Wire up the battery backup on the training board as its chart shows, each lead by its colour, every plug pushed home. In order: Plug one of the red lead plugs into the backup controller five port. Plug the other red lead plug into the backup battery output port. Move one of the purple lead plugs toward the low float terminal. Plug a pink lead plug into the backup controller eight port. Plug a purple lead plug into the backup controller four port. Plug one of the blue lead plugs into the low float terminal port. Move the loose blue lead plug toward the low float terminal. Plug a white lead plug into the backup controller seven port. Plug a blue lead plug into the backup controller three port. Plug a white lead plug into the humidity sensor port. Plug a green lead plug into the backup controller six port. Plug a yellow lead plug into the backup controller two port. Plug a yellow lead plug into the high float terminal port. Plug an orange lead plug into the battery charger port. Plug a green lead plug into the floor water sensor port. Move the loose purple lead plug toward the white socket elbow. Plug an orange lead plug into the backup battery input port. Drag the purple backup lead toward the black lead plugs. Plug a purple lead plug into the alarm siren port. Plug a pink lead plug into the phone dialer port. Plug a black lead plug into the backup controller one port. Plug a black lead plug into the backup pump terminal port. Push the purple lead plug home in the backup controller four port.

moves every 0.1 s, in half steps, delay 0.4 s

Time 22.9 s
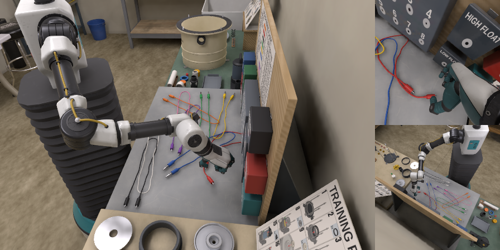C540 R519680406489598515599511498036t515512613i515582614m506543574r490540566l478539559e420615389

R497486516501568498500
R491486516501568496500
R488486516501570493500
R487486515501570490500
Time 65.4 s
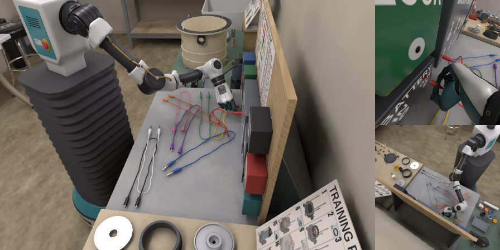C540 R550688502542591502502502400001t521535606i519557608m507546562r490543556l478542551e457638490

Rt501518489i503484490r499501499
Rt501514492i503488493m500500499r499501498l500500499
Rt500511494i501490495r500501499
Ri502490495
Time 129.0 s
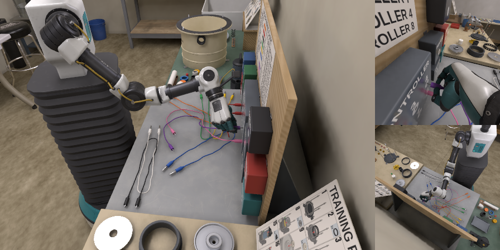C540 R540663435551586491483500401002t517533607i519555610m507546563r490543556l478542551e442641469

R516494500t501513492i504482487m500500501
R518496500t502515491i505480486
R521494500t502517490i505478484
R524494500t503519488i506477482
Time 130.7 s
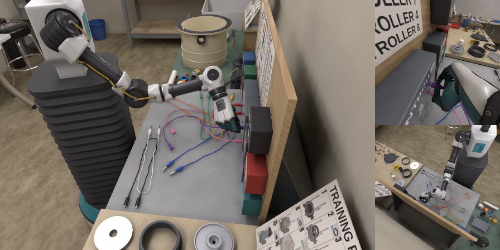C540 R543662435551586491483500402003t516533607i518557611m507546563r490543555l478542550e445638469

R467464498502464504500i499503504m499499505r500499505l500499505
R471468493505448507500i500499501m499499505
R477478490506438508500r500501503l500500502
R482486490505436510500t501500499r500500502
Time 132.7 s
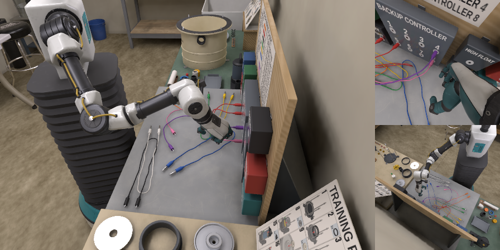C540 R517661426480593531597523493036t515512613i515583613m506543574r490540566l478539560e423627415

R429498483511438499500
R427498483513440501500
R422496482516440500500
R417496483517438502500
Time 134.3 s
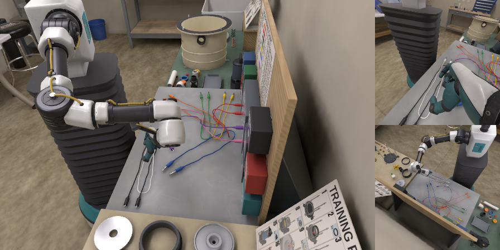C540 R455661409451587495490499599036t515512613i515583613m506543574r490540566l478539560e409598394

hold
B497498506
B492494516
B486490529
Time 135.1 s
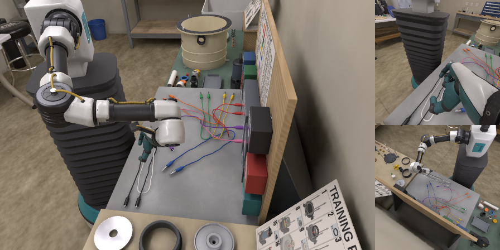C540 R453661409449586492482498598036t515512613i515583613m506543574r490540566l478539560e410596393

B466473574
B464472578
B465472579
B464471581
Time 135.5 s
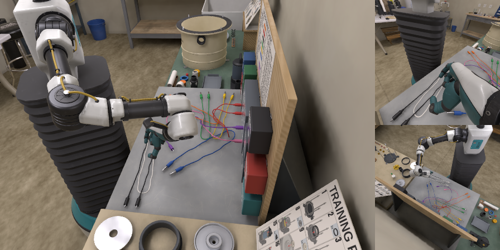C540 R460661412451586485467498594036t515512613i515583613m506543574r490540566l478539560e419596390

B465472577
B467474571
B470476566
B474480557
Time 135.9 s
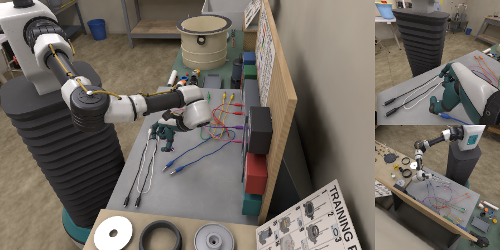C540 R469661419456586474447498585036t515512613i515583613m506543574r490540566l478539560e434596388

B479483548
B484487536
B489491525
B494497511
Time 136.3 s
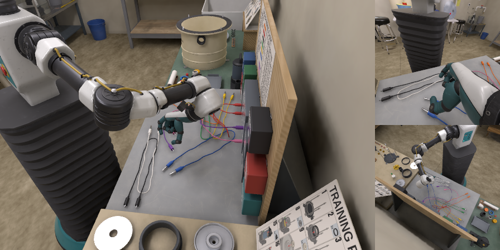C540 R476661425462586466431498572036t515512613i515583613m506543574r490540566l478539560e448596389

hold
hold
hold
hold
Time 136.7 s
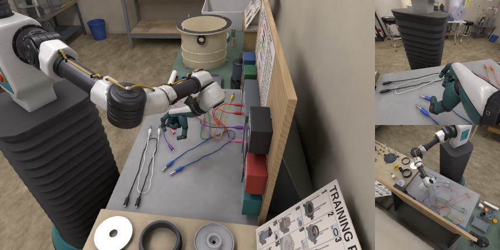C540 R479661430465586463424498565036t515512613i515583613m506543574r490540566l478539560e456596390

hold
hold
hold
hold
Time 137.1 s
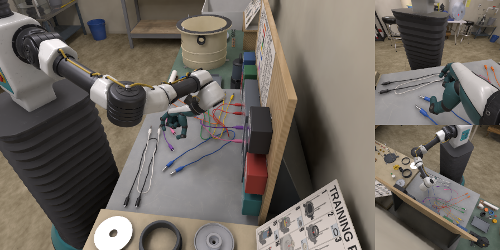C540 R479661430465586462424498565036t515512613i515583613m506543574r490540566l478539560e456596390

R507510504497514500500
R517530505497528500500
R523556504496534502500
R520574502494532500500
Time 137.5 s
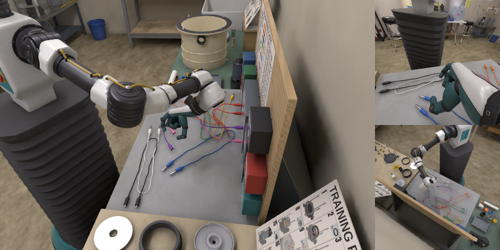C540 R479661430465586463424498565036t515512613i515583613m506543574r490540566l478539560e456596390

R507584501496522499500
R497578497498512499500
R491560495
R491542498
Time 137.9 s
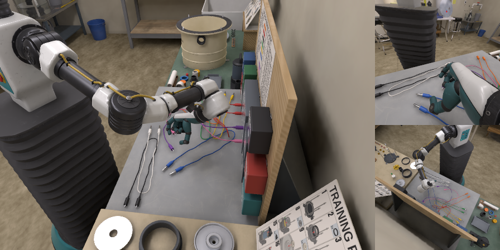C540 R483671431457584468440499580036t515512613i515583613m506543574r490540566l478539560e454609394

R493520499
hold
hold
hold
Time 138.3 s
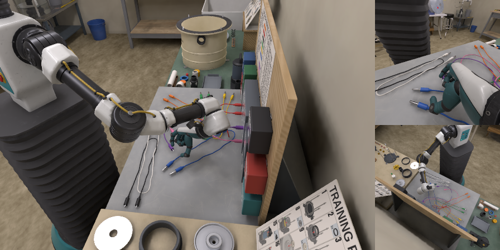C540 R483684430455584470444499583036t515512613i515583613m506543574r490540566l478539560e451618398

hold
hold
hold
R499496502
hold
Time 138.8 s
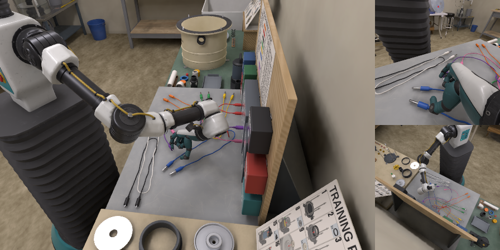C540 R482686430455584470444500583036t515512613i515583613m506543574r490540566l478539560e450620399

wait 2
R490498496t501511494i502488494
R484502491498498499500t502512494
R479508487i501490496
R481512488500498500500t501503498i501494499
R481514488
R481516488i500498500
R481520488500498500500t500503500
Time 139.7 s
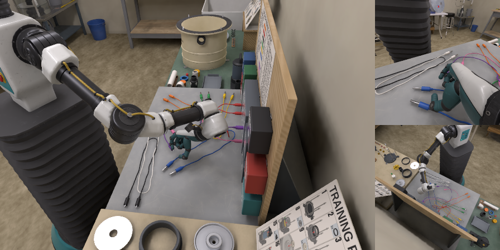C540 R481687429456584470444500583023t516520608i517573609m506543574r490540566l478539560e450619398

R481522491t500502500
R484520497t500502499i501496498m500500499l501500499
R490516502t500501500i500499500m501500500l501500500
R492512506
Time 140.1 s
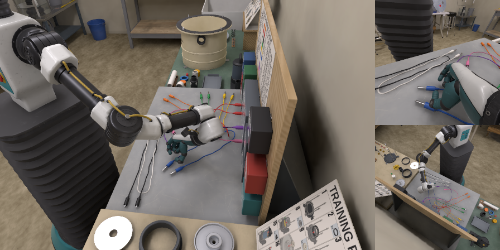C540 R478690426456584469443500582017t517523606i517568608m506543574r490540566l478539560e448619395

R492510509i499502501m500500501
R492510506i500501500
R492510503
R495506503
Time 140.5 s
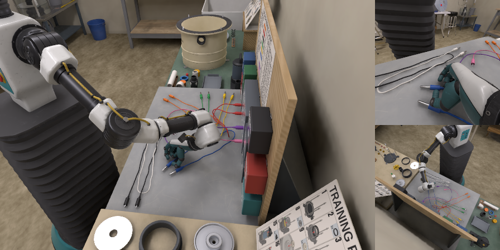C540 R475695425456584469442500582013t517526606i518566607m506543573r490540566l479539559e446621395

R496504502
hold
hold
Rt500505501i500496501
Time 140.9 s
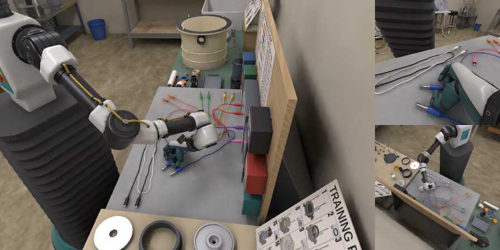C540 R474697426456584469442500582014t517526606i517567608m506543574r490540566l479539560e445623396

Rt500505500
Ri500495500
Ri500495500
R497502500t499497500i500495500
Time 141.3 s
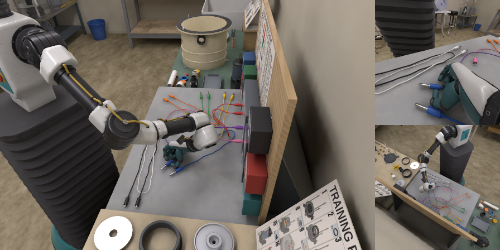C540 R474698426456584469442500581014t518526606i518567607m506543574r490540566l479539560e445624397

Ri500496500
Ri500496500
Ri500496501
Ri500496501
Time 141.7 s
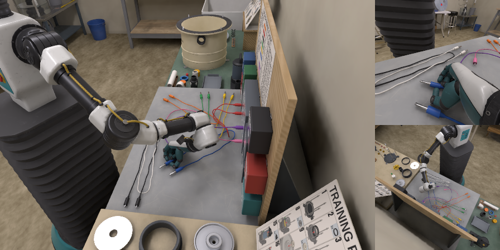C540 R474698426456585469442500581007t518531606i518563607m506543574r490540566l479539560e445624397

Ri500496501
Ri500495501
hold
Rt500503499i501497498
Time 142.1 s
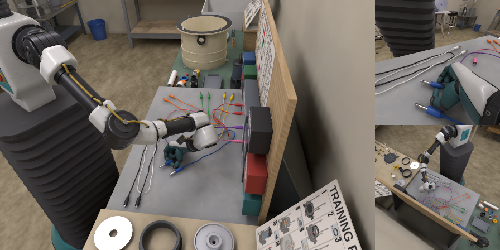C540 R474698427456585469442500582007t518529606i518558607m506543574r490540566l479539560e445624397

Rt501512496i502490494m500500498r500501498l500500498
Rt502520492i504484489m500500497r500500497l500500497
Rt502521490i504482487m500500497
Rt501520489i504481487m500500497r500500497l501500497
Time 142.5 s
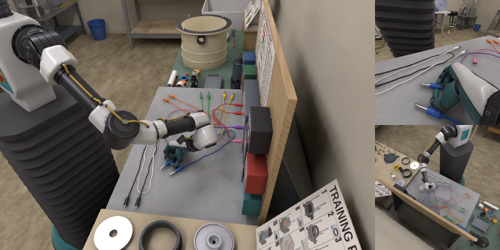C540 R473698427456585469442500582006t518528606i519555608m506543574r490540566l479539560e445624397

Rm500500497r500500497
Rm500500497l501501498
Rm500500497r500500497l500500498
hold
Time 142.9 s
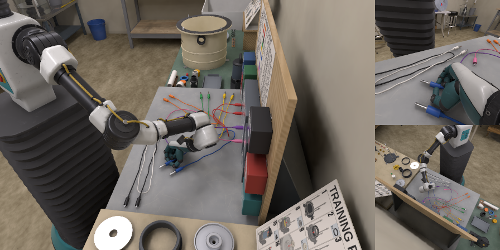C540 R474698426457585469442500581001t519532606i519554607m506543572r490540563l479539557e445624397

R497496503m500500497r500501497l500500498
R502472515499506502500
R511442533499516504500m500500497l500501499
R524416561499530507500t501515491i504483489m500501498r499501498l500501499
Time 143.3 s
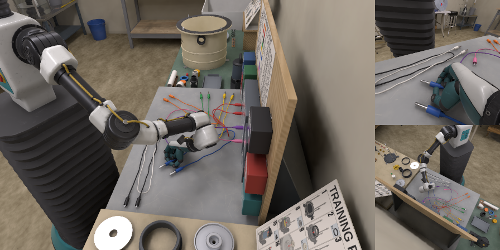C540 R474698426456585469442500581001t519533607i519555608m506543567r491540560l479539554e445624397

R531410583502542510500m500501498
R536412595504546511500t501514491m500501499r499501499l500501499
R538416600502548513500t501515490m500501499r500502499
R539418604504546514500t501517489i504481487l500501499
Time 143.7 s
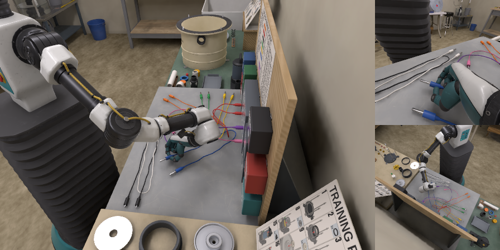C540 R475691431453583472448499586001t519533607i519555608m506543564r491541557l479540552e447621395

R539420604505546512500t501519488i505479485
R539422604506546511500
R541422602506546511500
R542422604508546509500
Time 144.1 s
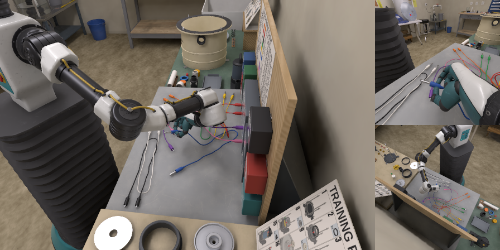C540 R482673451440579490478496597002t519533607i519555608m506545563r490543556l478541551e452614396

R542426604506544508500
R544426605506546508500
R544426605509546508500
R544424605510548506500
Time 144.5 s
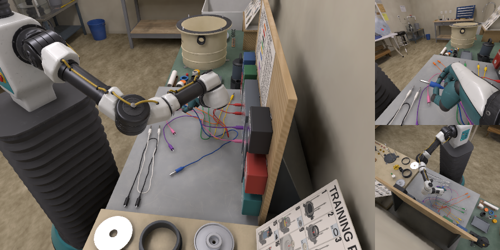C540 R491658473434574513510491599002t519533607i519555608m506545562r490543555l478542550e456612400

R543426602509548505500
R545426601508548507500
R544430595507546504500
R541434587507546504500
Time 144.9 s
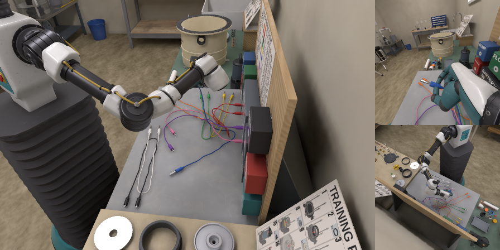C540 R501641497438568540544488589002t519533607i519555608m506545562r490543555l478542550e458615407

R539438580506544502500
R537444573503542503500
R537446567503542503500
R535450560503542503500
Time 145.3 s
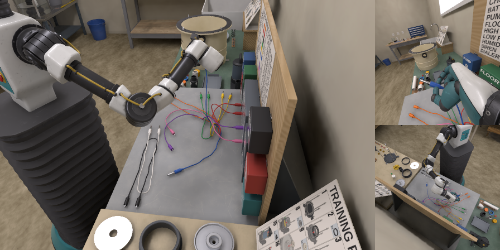C540 R510628515450564559568486572002t519533607i519555608m506545562r490543555l478542550e458620416

R535452554502542501500
R536454547500544503500
R535454542499546502500
R535458533497548503500
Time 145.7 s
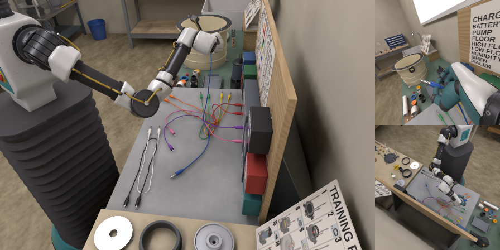C540 R519617530467560573586487549002t519533607i519555608m506545562r490543555l478542550e457627434

R533460523495548506500
R533466508493552508500
R531470490489556509500
R527484457487562512500
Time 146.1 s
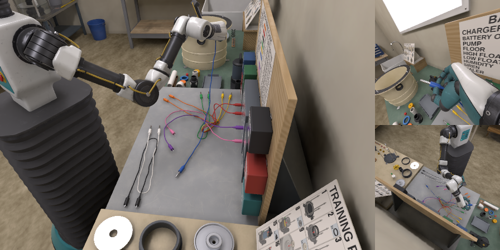C540 R527608540489559580597489522002t519533607i519555608m506545562r490543555l478542550e454628454

R521494425485562517500
R511514393485558517500
R505528376487550515500
R497542367488542516500
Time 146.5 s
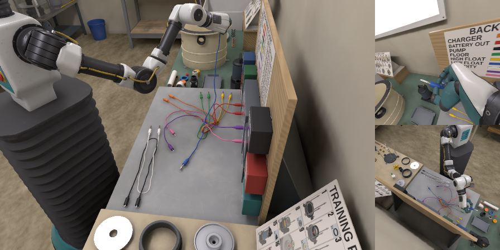C540 R535601540514563577599496486002t519533607i519555608m506545562r490543555l478542550e451624471

R490546369490536515500
R485550372489530512500
R480556374489528512500
R479556378491526511500
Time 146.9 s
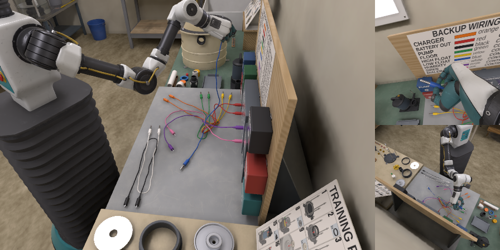C540 R539605518533571562586504450002t519533607i519555608m506545562r490543555l478542550e451624470

R479558378489526509500
R478560380491528508500
R477562381492528506500
R476564385490528505500
